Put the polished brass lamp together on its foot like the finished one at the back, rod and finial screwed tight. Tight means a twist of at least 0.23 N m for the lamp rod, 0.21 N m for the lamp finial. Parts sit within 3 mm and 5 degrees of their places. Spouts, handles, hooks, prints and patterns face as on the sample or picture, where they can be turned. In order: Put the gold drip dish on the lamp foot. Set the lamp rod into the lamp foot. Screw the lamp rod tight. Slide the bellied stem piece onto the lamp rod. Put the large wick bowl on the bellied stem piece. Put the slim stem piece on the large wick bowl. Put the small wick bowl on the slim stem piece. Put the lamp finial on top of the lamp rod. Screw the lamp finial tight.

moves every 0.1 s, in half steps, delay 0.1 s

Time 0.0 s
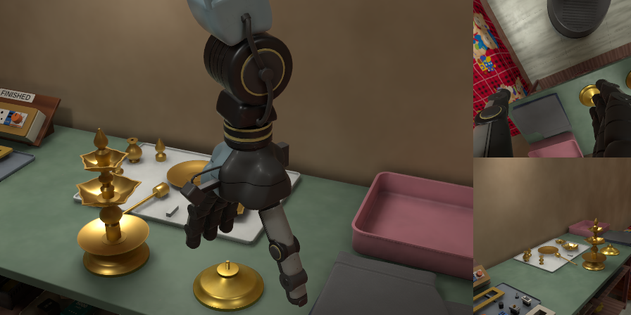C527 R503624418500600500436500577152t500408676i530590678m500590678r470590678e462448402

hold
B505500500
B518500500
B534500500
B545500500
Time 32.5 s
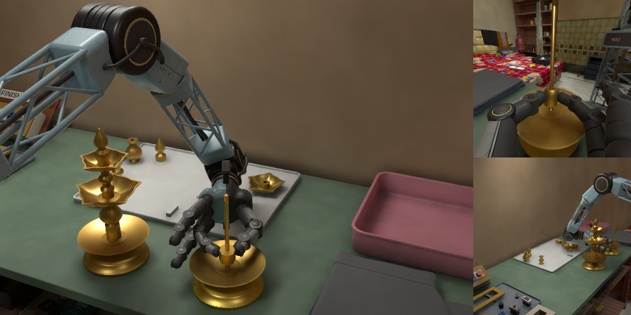C527 R493671489504513401400501496019t500477675i530595676m500519677r470597676e449571499

R498490498
hold
hold
hold
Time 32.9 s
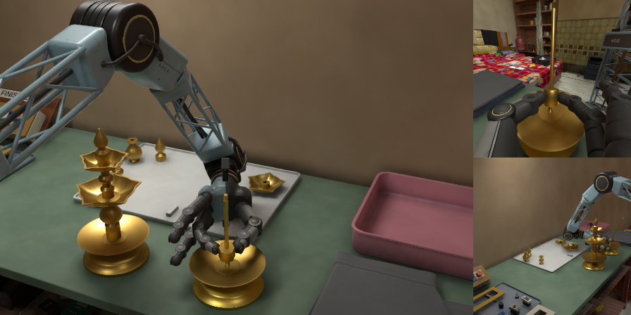C527 R493669488504513401400501496019t500477675i530595676m500519677r470597676e448569499

R500498500
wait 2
R500498500498500500500
R500500500494502499500
R500502502492502499500
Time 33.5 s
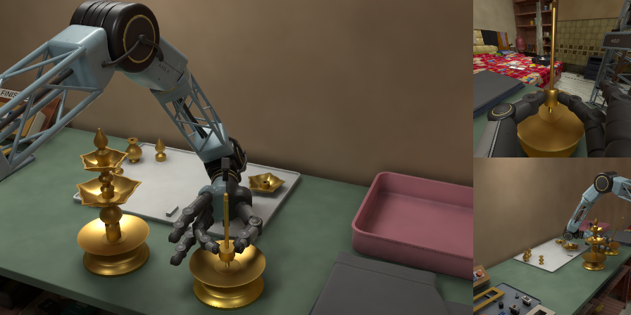C527 R493669488504513401400501496019t500477675i530595676m500519677r470597676e448570499

R502502502492502501500e487522515
R500500502490500501500
R500500502490500499500e482522516
R500502500492500499500e480522518
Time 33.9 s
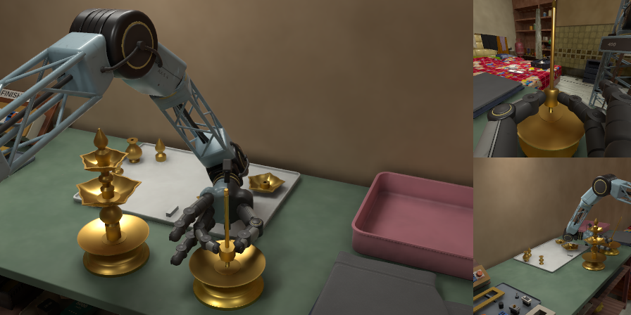C527 R493669489503506400400501497019t500477675i530595676m500519677r470597676e446575502

R500500500492500499500e476522520
R500500500490500499500e480524516
R502500502490500499500e483524514
R500502500492502499500e485526515
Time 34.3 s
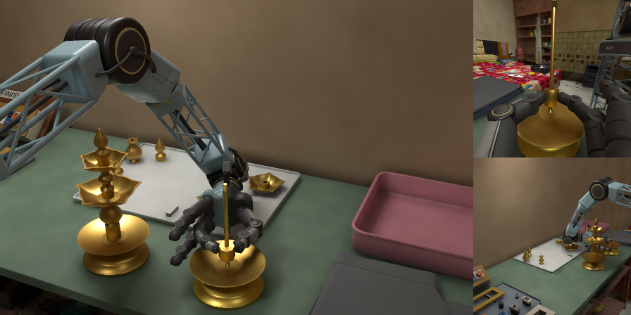C527 R493670489502502400400502498019t500477675i530595676m500519677r470597676e443579505

R500502502492502499500e478526516
R500500500492500499500e483524514
R500500502492500499500e483526514
R500500500492500499500e485524513
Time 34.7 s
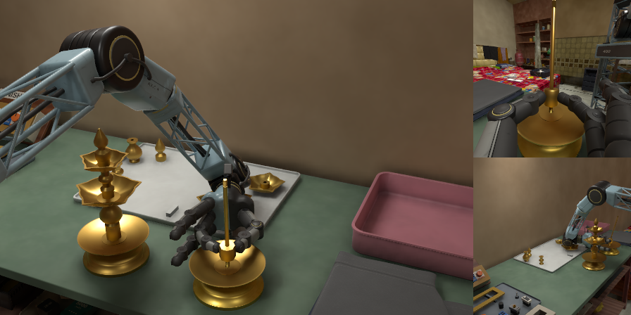C527 R493670490501496400400502499019t500477675i530595676m500519677r470597676e439584508

R500502502492500499500e489526511
R500502500490500501500e487528511
R502502498490502501500e476536516
R500504498e474530516
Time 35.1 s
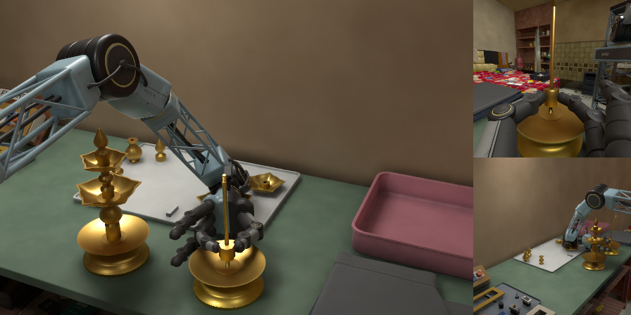C527 R493670490501491400400502499019t500477675i530595676m500519677r470597676e436589510

R498516500e479526512
R498522500496500502500e491522505
R500526500e502524502
R503504506498500502500
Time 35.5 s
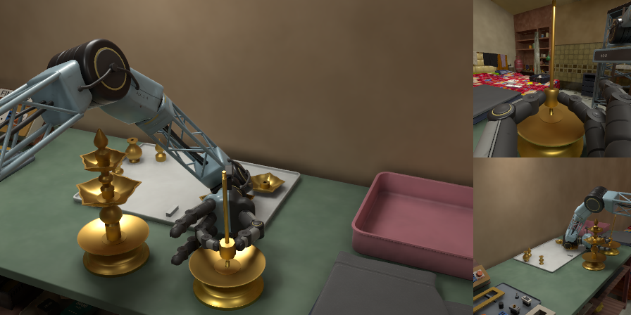C527 R493669490500489401400503500019t500477675i530595676m500519677r470597676e433592512

R504504504
hold
hold
hold
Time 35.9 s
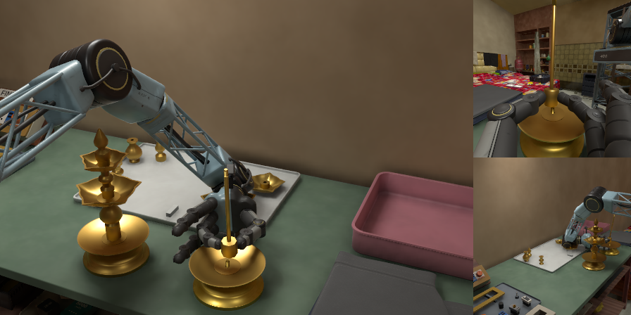C527 R494669491500489401400503500019t500477675i530595676m500519677r470597676e433592512

R502496502500500500500
R502490502
R502482502
R500480500
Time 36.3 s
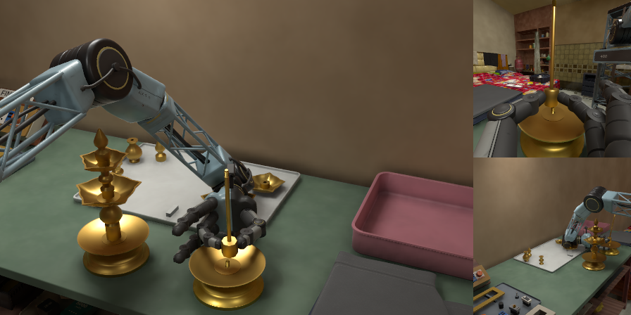C527 R494668491500489401400503500019t500477675i530595676m500519677r470597676e433590511

hold
hold
hold
hold
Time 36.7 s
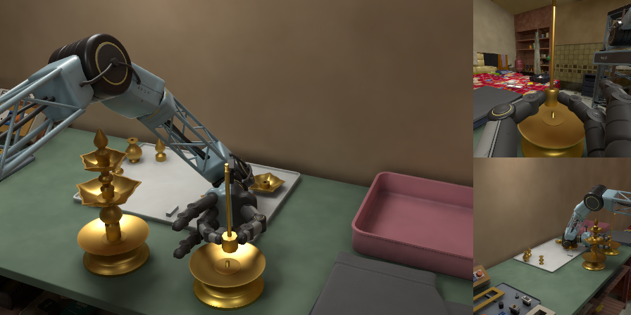C527 R494666491500489401400503500019t500477675i530595676m500519677r470597676e433589511

R500486500508500501500
R500472502518500502500
R497454506530500501500
R495450514536500501500
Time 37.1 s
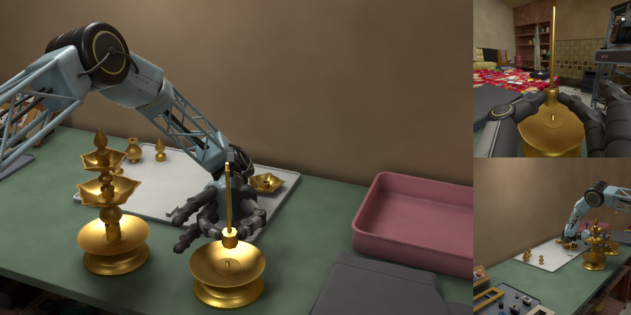C527 R494663492500497400400502500019t500477675i530595676m500519677r470597676e432584511

R491450533538500502500
R485456555538500502500
R479470576538502502500
R475482590538508500500
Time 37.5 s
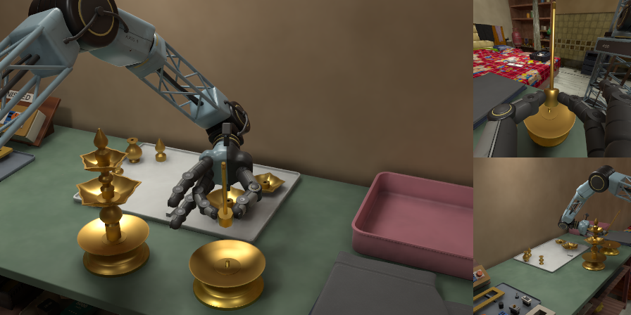C527 R492655500500524403400501500019t500477675i530595676m500519677r470597676e430564506

R474496600538512500500e501486494
R472506606538516500500e504500498
R467510609538520500500e510508499
R468512607538524498500e518510498
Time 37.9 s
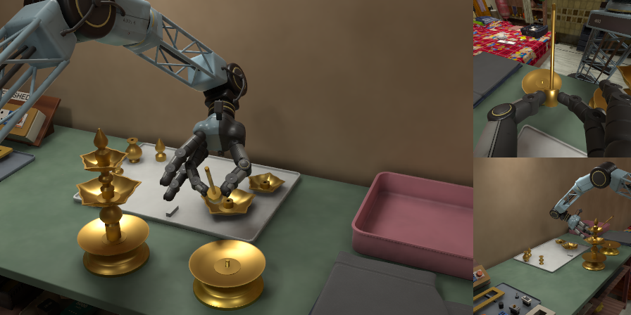C527 R486655521493549413400500509019t500477675i530595676m500519677r470597676e430559504

R470512606539528496500e516508496
R466512605539532494500e513504495
R462512605537532491500e504498496
R460512605537532489500e498490498
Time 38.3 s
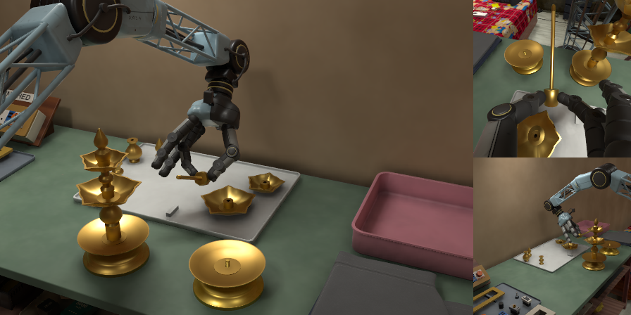C527 R478658543480571433404499528019t500477675i530595676m500519677r470597676e433560503

R458514604537532487500e490482497
R456516602538530486500e480478500
R457522596536526483500
R459530591534522481500
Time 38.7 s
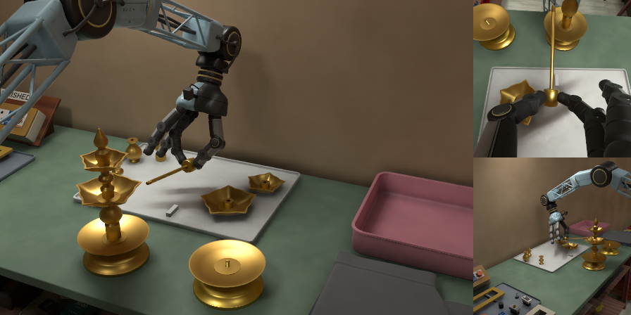C527 R470661565476587458412498547019t500477675i530595676m500519677r470597676e430558503

R465540575534518481500
R472550560532514483500
R480552538526508484500
R488554521519504488500
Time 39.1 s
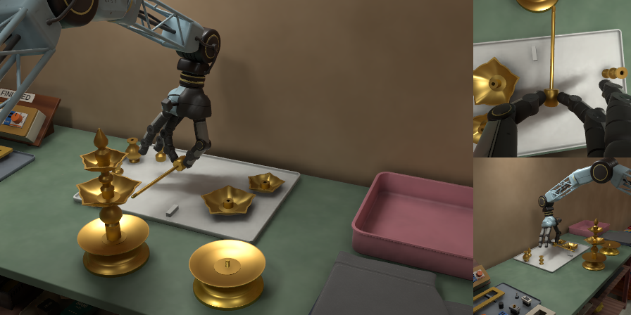C527 R463672581485597482417497556019t500477675i530595676m500519677r470597676e422552503

R495550510511500493500
R500540502
R502528500
R500516498
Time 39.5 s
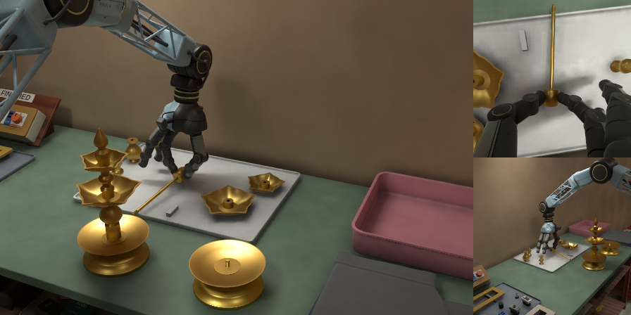C527 R462680582488598487417497556019t500477675i530595676m500519677r470597676e421553504

hold
R500500498
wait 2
R500500498t500513495m500478490
R500500500502502500500t500501500m500499500
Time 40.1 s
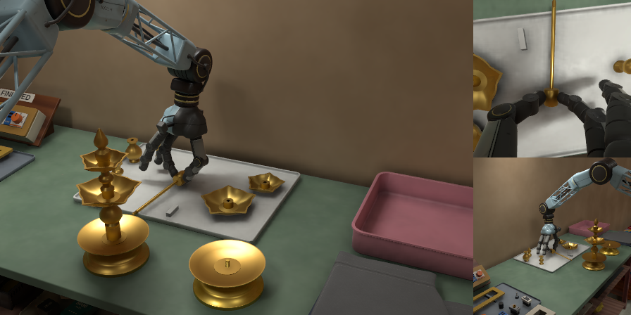C527 R462681582488598487417497556019t500477675i530595676m500519677r470597676e422554505

Rt500499500m500501500
R500496500
R498496498507500495500t500499500m500501500
R498496496513500491500t500498500m500501500e477462488
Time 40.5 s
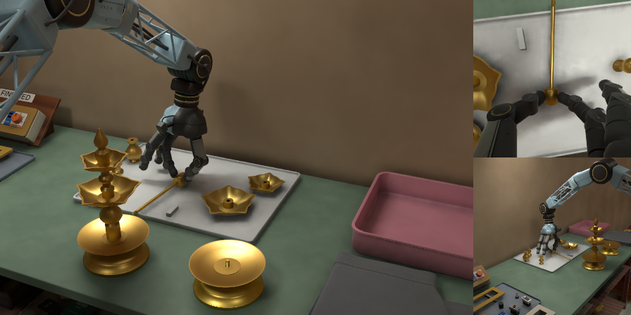C527 R462681582489599489418497557022t500475675i530595676m500520677r470597676e421552504

R496490496521502486500t500495500i500502499m500505500r500502499
R496488496526502484500t500490500i500515491m500511500r500514492
R496484496528502483500t500487501i500517490m500514501r500520487
R497484494528500483500t500487501i500516490m500513501r500519487
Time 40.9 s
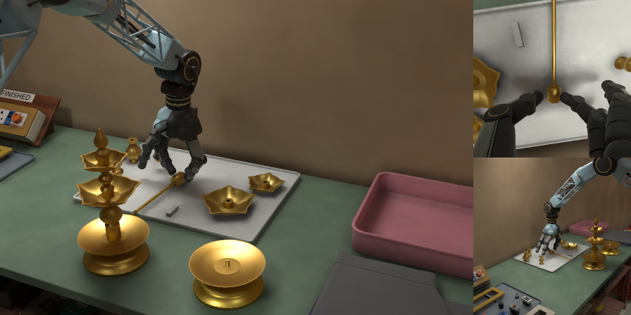C527 R461680582497600503418496557035t500469675i530603672m500527678r470605672e417543500

R494484495528500481500i500514490m500509500r500513490
R494486495528502481500t500496500i500512491r500509493
R494486495528502483500i500509493
R497490494526500484500i500505496r500503497
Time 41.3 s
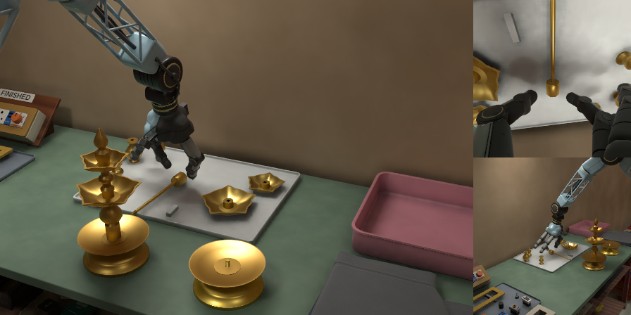C527 R461677581510597523418495557055t500459676i530621660m500538678r470623659e412532494

R498492496521500488500i500503498
R498494498517502490500r500501499
hold
Rr500503497
